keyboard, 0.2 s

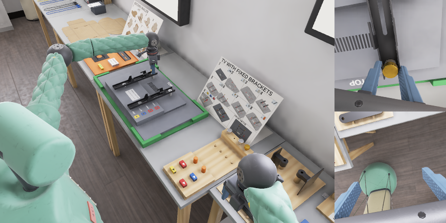R 210 729 335, 0 100 0, 54 0 -84, 110. L -90 927 1333, 0 100 -1, -19 1 98, 31. Camera 1019, 0 69 72, 100 0 0

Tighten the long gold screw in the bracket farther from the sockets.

L> a1 x17
